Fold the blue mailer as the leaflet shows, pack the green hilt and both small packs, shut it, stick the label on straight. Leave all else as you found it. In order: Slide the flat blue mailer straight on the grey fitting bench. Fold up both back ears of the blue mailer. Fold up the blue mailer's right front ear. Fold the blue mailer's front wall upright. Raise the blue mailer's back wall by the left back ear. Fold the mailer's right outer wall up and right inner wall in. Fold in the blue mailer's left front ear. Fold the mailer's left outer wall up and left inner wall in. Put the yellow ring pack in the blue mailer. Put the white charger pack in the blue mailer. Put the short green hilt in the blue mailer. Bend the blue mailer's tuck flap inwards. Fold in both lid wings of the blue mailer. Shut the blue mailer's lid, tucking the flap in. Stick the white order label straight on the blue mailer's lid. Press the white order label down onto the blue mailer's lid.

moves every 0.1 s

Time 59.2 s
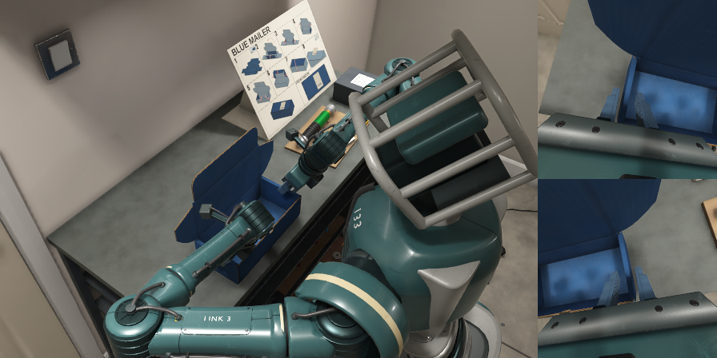C545 R508724466460587529558499581028e579669505 L468726413462588527557499582028e445672338

R521470513500492499504 L509470492501494495500
R523483525500487498500 L505480494502491493500
R523494533501484497506 L501489494503488491500
R524500536501482497500 L497495494504486490500
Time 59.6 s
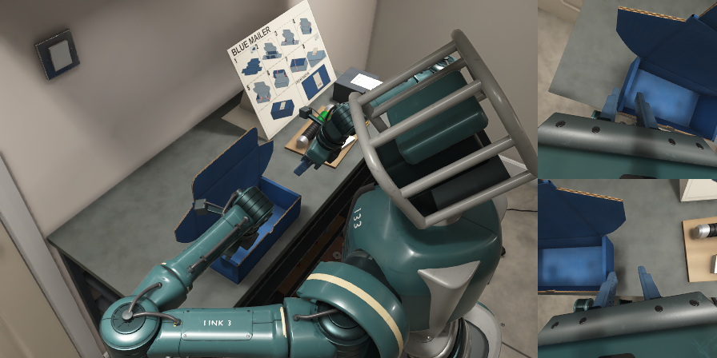C545 R519718478458588520540498592037e603666505 L470718410468591525543490590028e445669335

R524502536501481498505 L496497492504486489495
R523503536501481498500 L496498491504487489500
R523503537501482497505 L496499491504487490494
R523504537501482497500 L496500491503486490500e502500483
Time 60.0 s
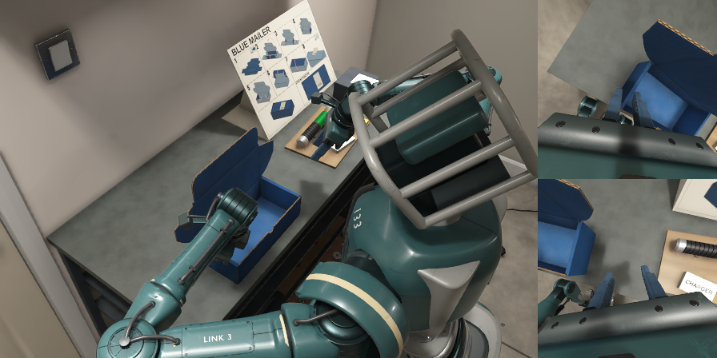C545 R530719494457590509513497599047e626669498 L468717406478594525520479596019e445670327

R522505537501481497506 L496500491503486490497
R522506537501481497500 L496499492504486490500
R523505536502481498505 L496500491504487489496
R523505536502481498500 L496500491503487489500
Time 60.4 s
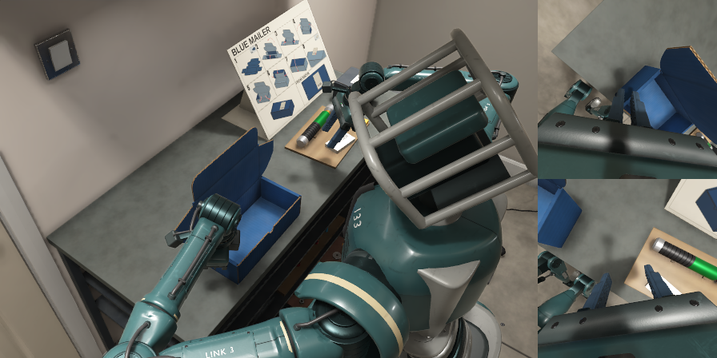C545 R540721510459591497484496599058e635670493 L466717402488596527496473596012e447671319

R522505536501481497505 L495499491503486490497
R522505537501481497500 L495500491504486490500
R522505536502481497506 L496500491504487490500
R522505536502482497500 L496500491503487490500
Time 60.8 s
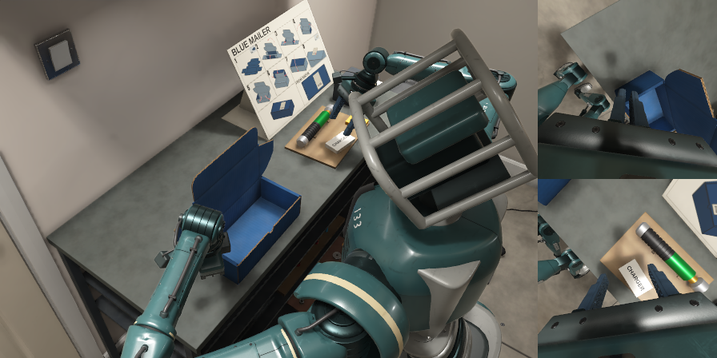C545 R550723526466593487456496590069e634670494 L464717398497595530471470591009e450672310

R522505536501482497505 L496500491503487490500
R523505536501481497500 L496500491504487490500
R523505536501481497500 L496499492504487490491
R522506536501482497500e477496511 L496500493503488491500e506500491
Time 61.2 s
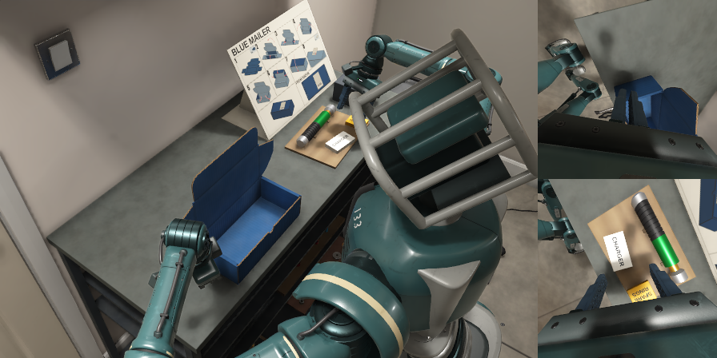C545 R561725542474594478433499574074e626670498 L462716394505593535449472581002e453673302

R521506536502482498500 L497500494502491493500e506497489
R519504532502484498500 Le504497493
R516504524501488498503 L500500499501499499500
R508502514501493499500 L500501500
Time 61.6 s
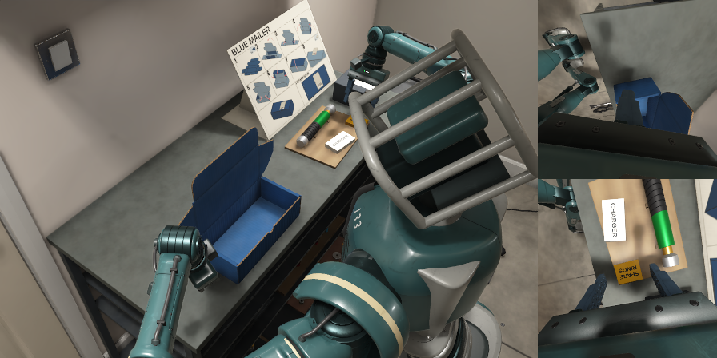C545 R568727554481595474418499558077e616669502 L462717393508592538443473577000e455672298

hold
hold
R500501500
hold
hold
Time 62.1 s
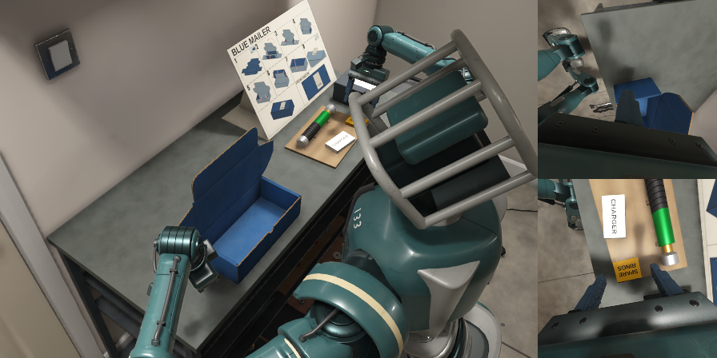C545 R569727555482595475418499557077e614669503 L462717393508592538443473577000e455672298

hold
hold
R501510500500500499500
R502521500
R502529499
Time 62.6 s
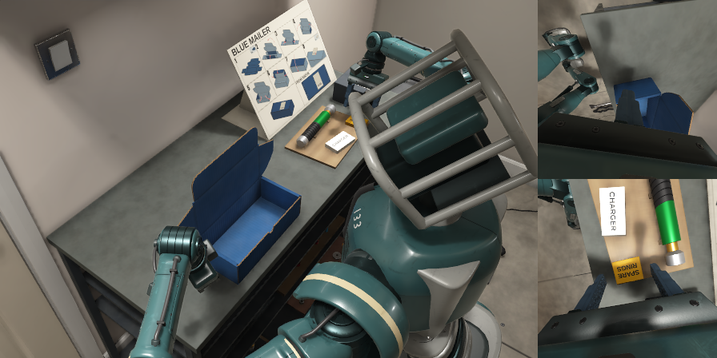C545 R569733554483595475418500557077e614670503 L462717393508592538443473577000e455672298

R502532499500501500500
R502525500
R501515501
R500506500
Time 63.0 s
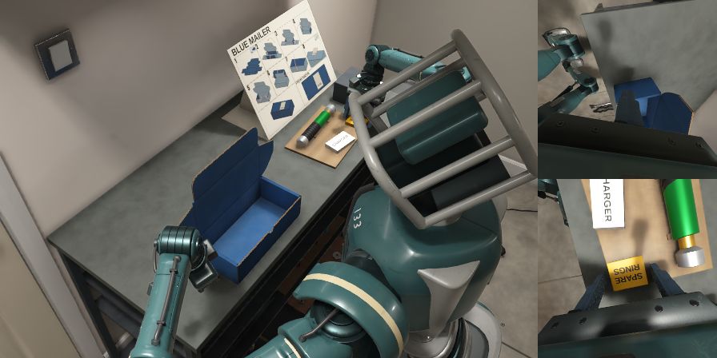C545 R570743554482595475418500558077e613673503 L462717393508592538443473577000e455672298

hold
hold
R500500500500500500497
R500500500500500500496
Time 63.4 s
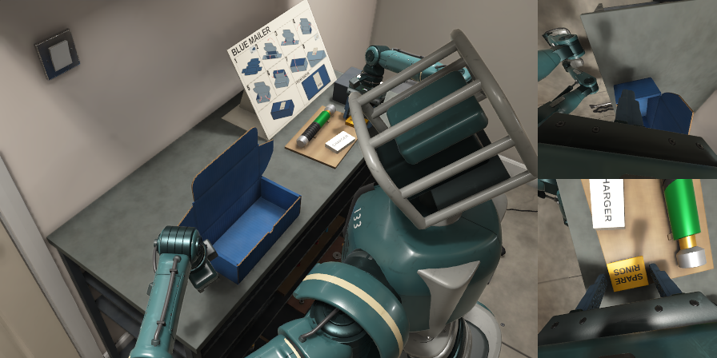C545 R570743554482595475418500558073e613673503 L462717393508592538443473577000e455672298

hold
R500500500500500500497
hold
R500500500500500500497
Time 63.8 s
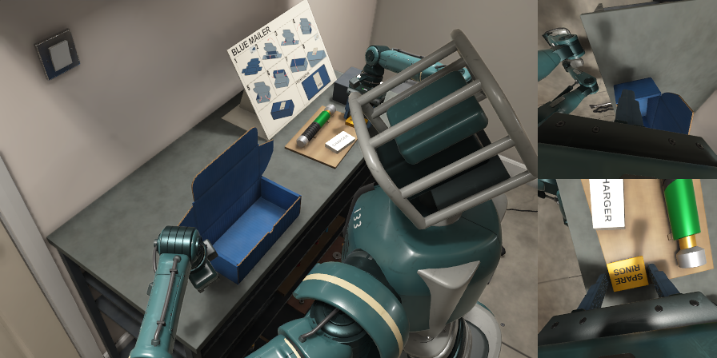C545 R570743554482595475418500558067e613673503 L462717393508592538443473577000e455672298

hold
R500500500500500500497
hold
R500500500500500500497
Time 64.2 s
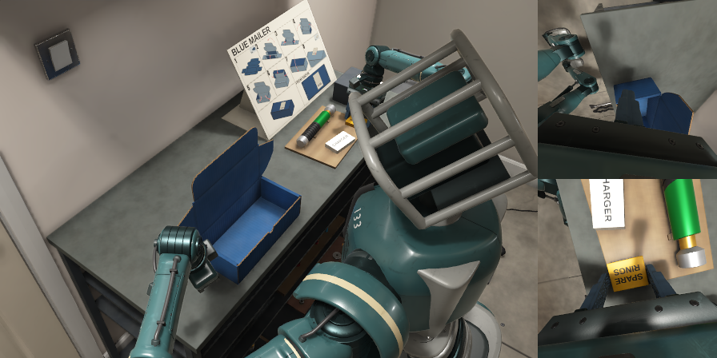C545 R570743554482595475418500558061e613673503 L462717393508592538443473577000e455672298

hold
R500500500500500500497
hold
R500500500500500500497
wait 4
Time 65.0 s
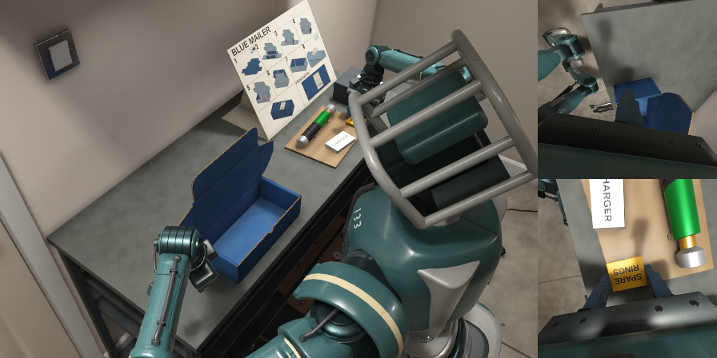C545 R570743554482595475418500558058e613673503 L462717393508592538443473577000e455672298

R500490500
R498478498
R495465494500502500500
R491458488500506500500
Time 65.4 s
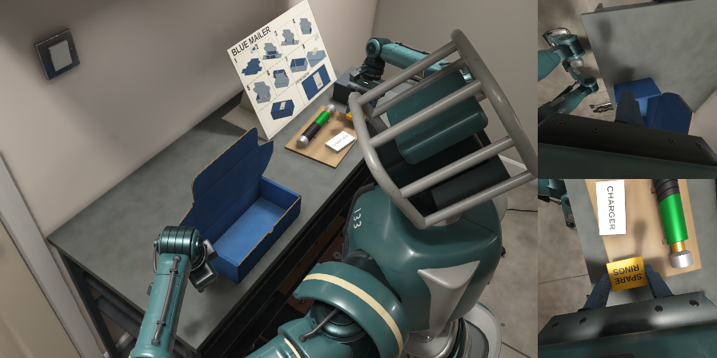C545 R569734553482595475419500559058e616671502 L462717393508592538443473577000e455672298

R484462477500511500500
R478472466499516500500
R475484460499518500500
R473493456499518500500
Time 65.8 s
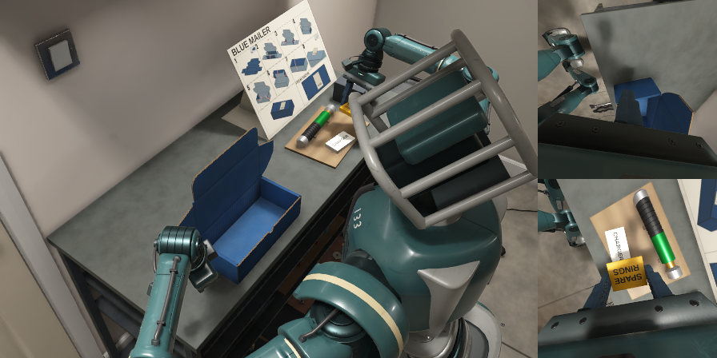C545 R560721540477595480434500575058e626669498 L462717393508592538443473577000e455672298

R472497454499518500500
R472498454499518500500
R472499455499518500500
R472499455499518500500
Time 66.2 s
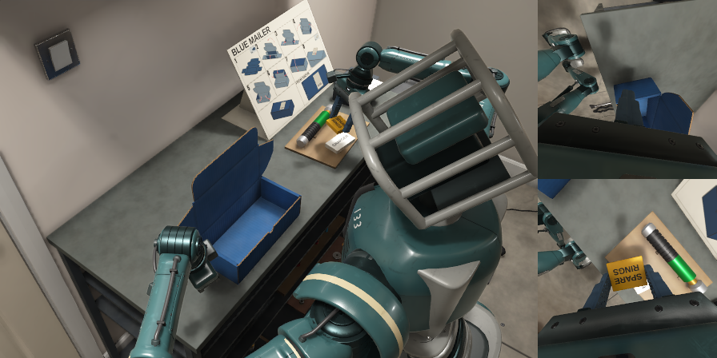C545 R547720520473595487457500590058e630669496 L462717393508592538443473577000e455672298

R472498454499518501500
R472498454499518501500e490495505 Le499500500
R472498455499518500500e482494508
R471498456499519500500e475494511 L500500500
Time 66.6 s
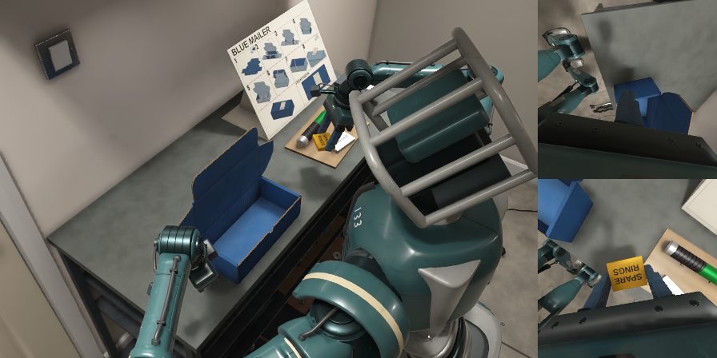C545 R534719500470595495483500599058e625668498 L462717393508592538443473577000e455672298

R470499457499519500500e466492513
R469499458499518500500
R468499459499518500500
R467500459499518500500
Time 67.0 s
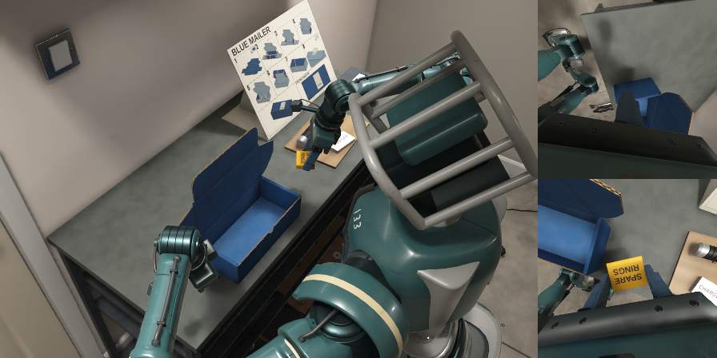C545 R520718481470595504511500599058e607664505 L462716393507592538443473577000e455673298

R466500460499518500500
R466500460499518501500
R466500461499519501500e432490491
R465500461499518500500e432491485
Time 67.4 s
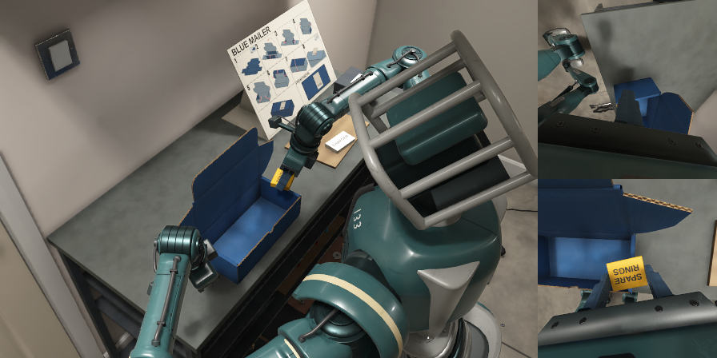C545 R504718463472595512538500592058e577660504 L462716393507592538443473577000e455673298

R465500460499517500500e435493479
R466501460500515500500e439496474
R466500460500510500500e446497471
R465502461e453499469
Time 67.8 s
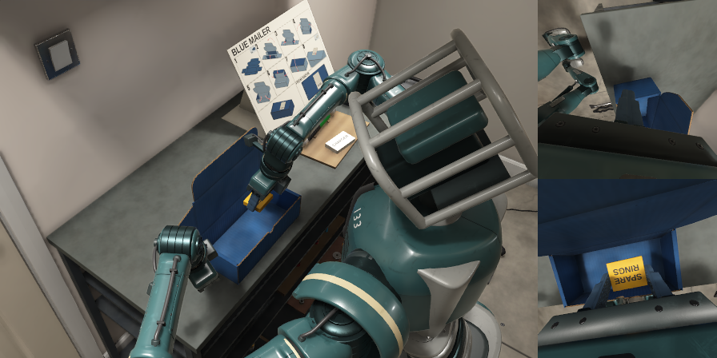C545 R489718446475595518557500582058e550658493 L462716393507592538443473577000e455673298

R464508463499501501500e459505469
R465517469e464510469
R471531481
R478541494
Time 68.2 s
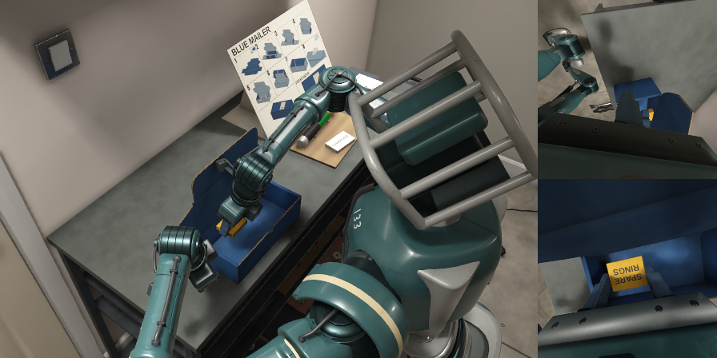C545 R474726433475595518558500581058e534662481 L462717393507592538443473577000e455673298

R486542501
R492538504
R497527503
R499516502
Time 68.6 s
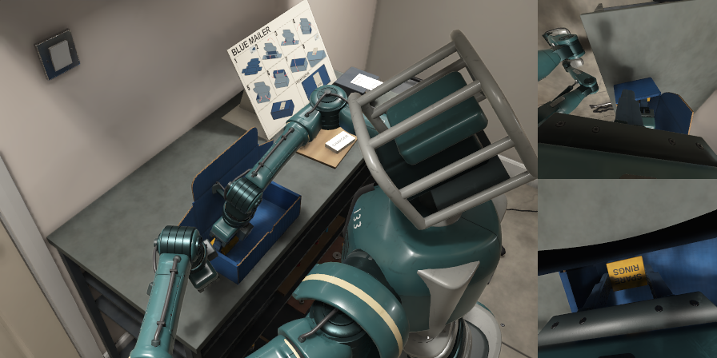C545 R469742433475595517558500581058e531672478 L462716393508592538443473577000e455673298

R500508501
hold
hold
R500501500500500500511
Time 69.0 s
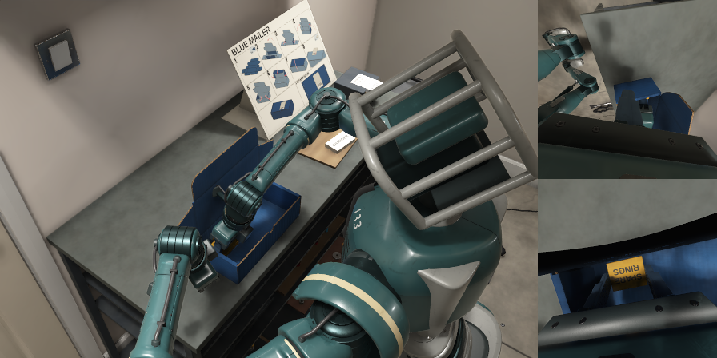C545 R469744434475595517558500582058e531673478 L462716393508592538443473577000e455673298

hold
hold
hold
hold
hold
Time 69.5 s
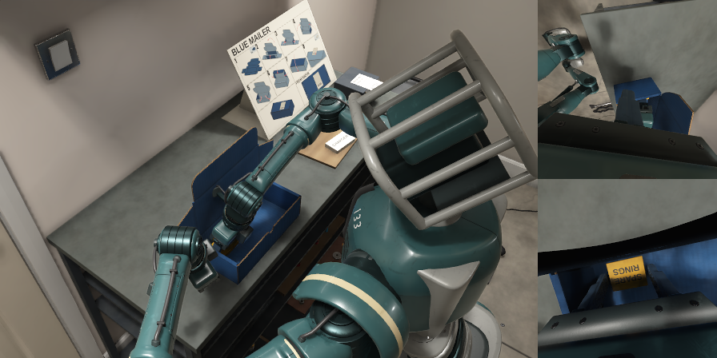C545 R469744434475595517558501582069e531673478 L462716393508592538443473577000e455673298

R504486498e500489501
R507471496e501481501
R510460494e504477504 Le500498499
R513455493e505476504
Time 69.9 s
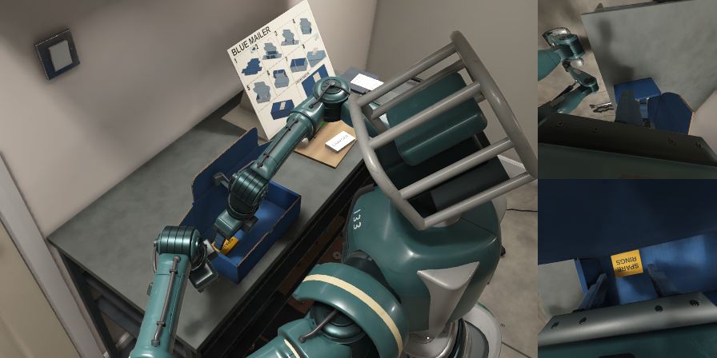C545 R473730431474595517558501581069e532666479 L461716393508592538443473577000e455673298

R516456499e509475507
R521465509
R526479523500502499500
R531492534500502500506
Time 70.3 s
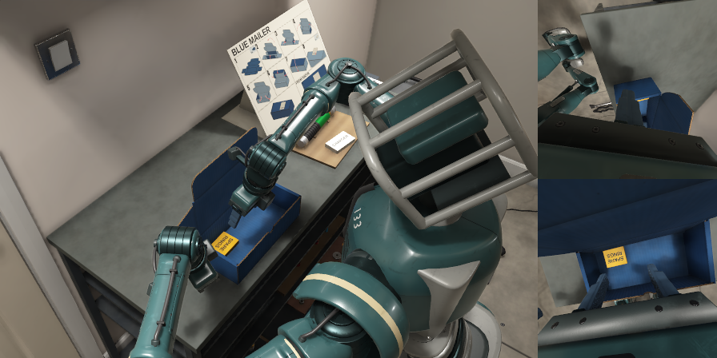C545 R483718438475595518559501581069e540658486 L462716393508592538443473577000e455672298

R533499539500502500500
R533500540500502499506e543499528
R533500540501502499500e546498525
R533500539501503500504e548502522
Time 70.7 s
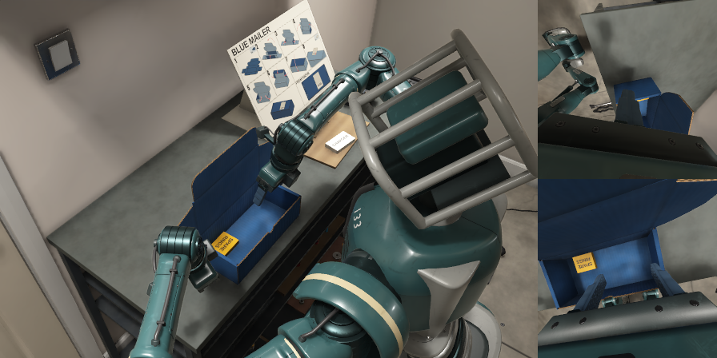C545 R498717455475595519562500579082e559657499 L462717393508592538443473577000e455672298

R534500539500503500500e551503518
R534500540500502499504e556504516
R533500540500502499500e556506511
R532501540500502500504e557507506
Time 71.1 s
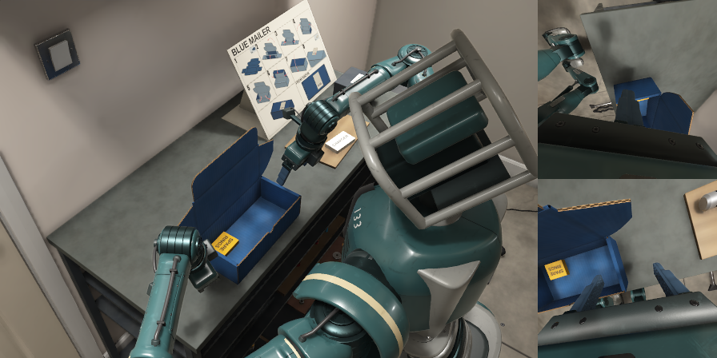C545 R513717473476595519564501577090e584660505 L462716393508592538443473577000e455672298

R532502540501502500500e555508501
R532503541501503500503e555509497
R530505542500503500500
R529506542500503499504
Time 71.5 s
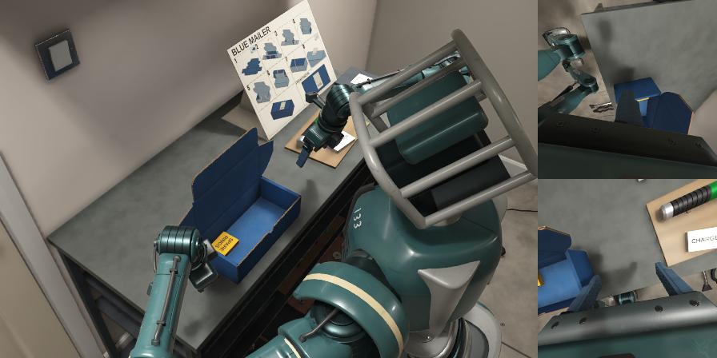C545 R528719491477595520567501574097e609664504 L462716393508592538443473577000e455672298

R528507543
R528508543501502500504
R528509543501503500500
R528509543500503500500
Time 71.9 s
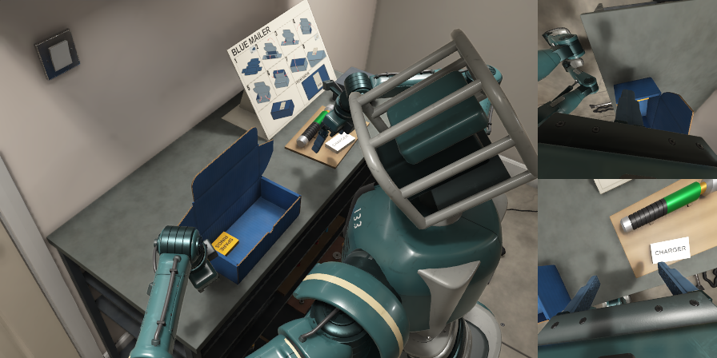C545 R540723510478595521570500572101e626668498 L462716393508592538443473577000e455672298

R527508543500502500500
R527508541500502500500
R524507536501502500500
R518506528501502500503
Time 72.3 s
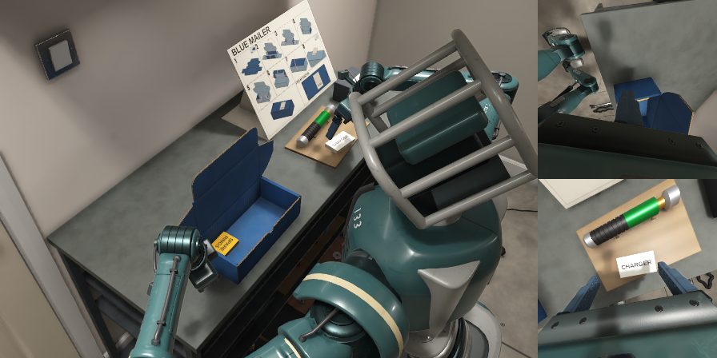C545 R552726527478595522572501570102e635670493 L462716393508592538443473577000e455672298

R510503515
hold
hold
hold
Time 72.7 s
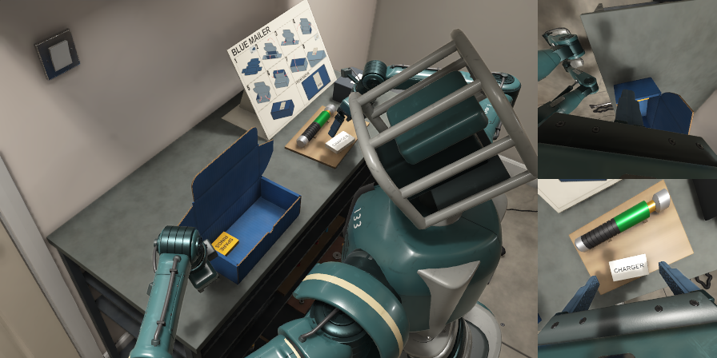C545 R554727529478595522572500569104e636670492 L462716393508592538443473577000e455672298

hold
R499510501
R499522502500499500500
R499530502
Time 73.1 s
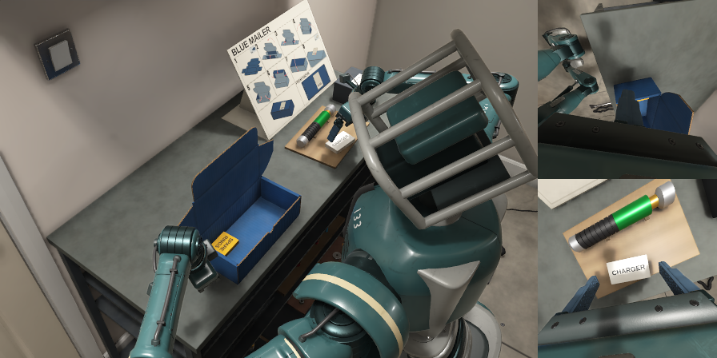C545 R553733530478595522572500570104e635671493 L462716393508592538443473577000e455672298

R499532502
R499525501
R499515501
R500506500
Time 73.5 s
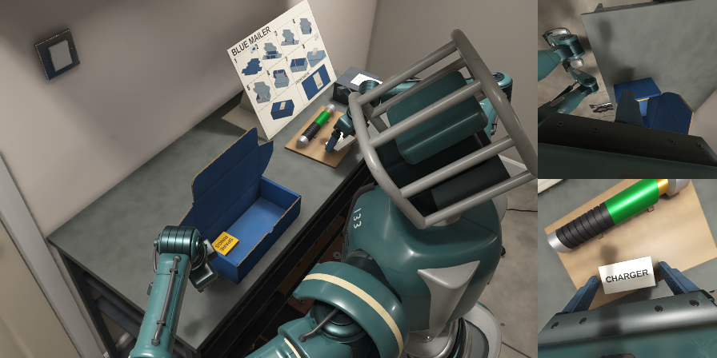C545 R553743530478595522572500570104e633671494 L462716393508592538443473577000e455672298

hold
hold
R500500500500500499497
R500500500500500499496
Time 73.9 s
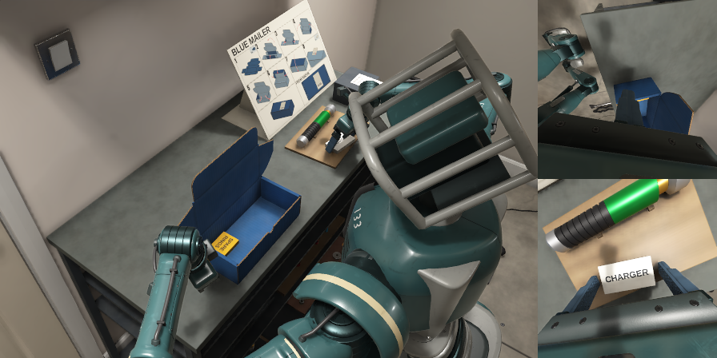C545 R553743530479595522572500570100e633671494 L462716393508592538443473577000e455672298

hold
R500500500500500500497
hold
R500500500500500500497
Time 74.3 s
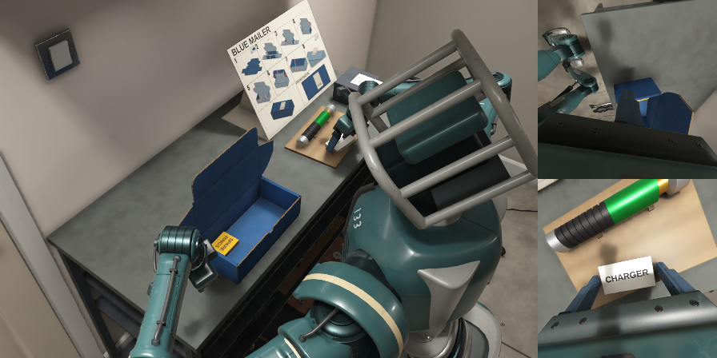C545 R553743530479595522572500570095e633671494 L462716393508592538443473577000e455672298

hold
R500500500500500500497
hold
R500500500500500500497
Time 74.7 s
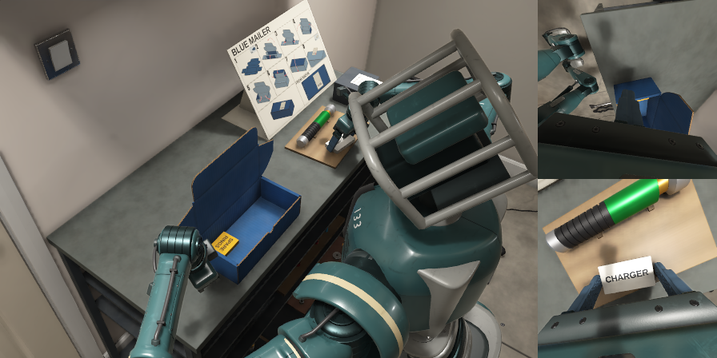C545 R553743530479595522572500570089e633671494 L462716393508592538443473577000e455672298

hold
R500500500500500500497
hold
R500500500500500500497
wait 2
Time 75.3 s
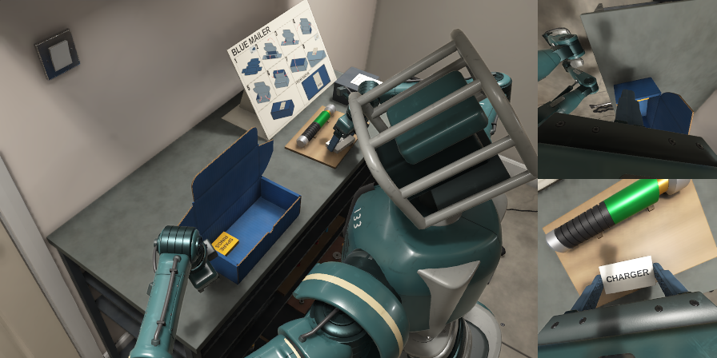C545 R553743530479595522572500570085e633671494 L462716393508592538443473577000e455672298

hold
hold
R500490500
R499479498
R495466494500499500500
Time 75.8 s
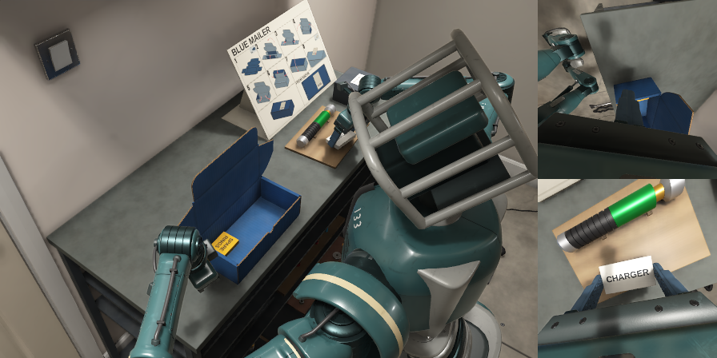C545 R553736529479595522571500570085e634671494 L462716393508592538443473577000e455672298

R490458489500498500500
R484462478500498500500
R479472466500497500500
R475483459500497500500
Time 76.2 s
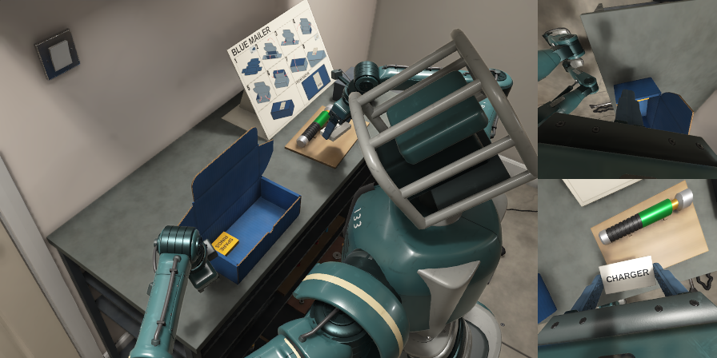C545 R545721518478595521569500573085e632670495 L462716393508592538443473577000e455672298

R474491456500497500500e479493511 Le499500500
R473496455500497500500e474492512
R473497455500497500500e468490513
R472498454499497500500
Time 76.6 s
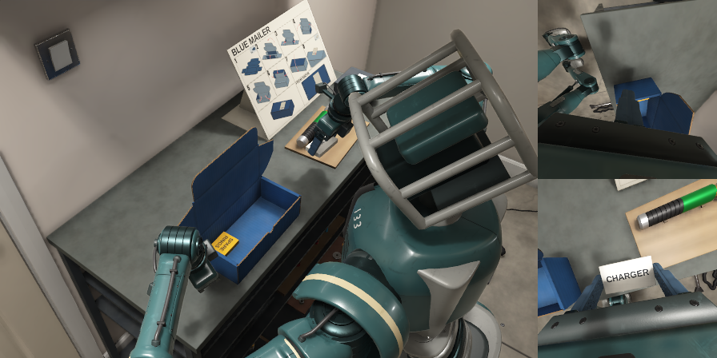C545 R532719498477595521565499576085e620666501 L462717393508592538443473578000e455673298

R470497456499497500500
R467498458499496500500
R465499459500496500500
R464500460500497500500
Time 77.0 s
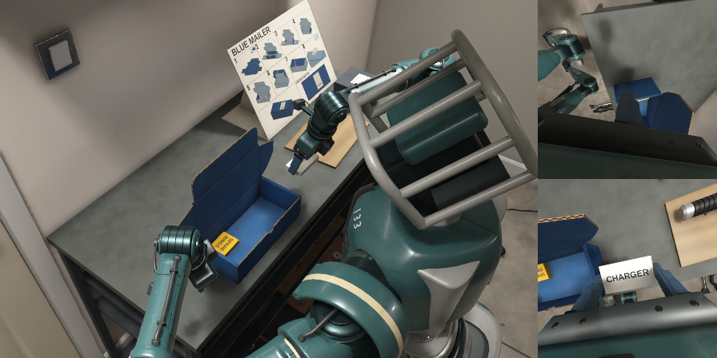C545 R517718479476595520561499579085e598662506 L462716393507592538443473577000e455673298

R463500462499497500500e442490498
R462500463499497501500
R462502464500497501500
R462509467
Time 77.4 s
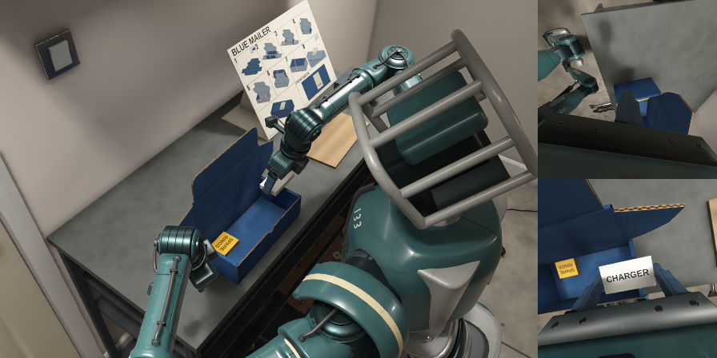C545 R500719463475595519558499581085e572659503 L462716393507592538443473577000e455673298

R463518472
R470531484e464513486
R478541495e479519492
R487542502e488522495
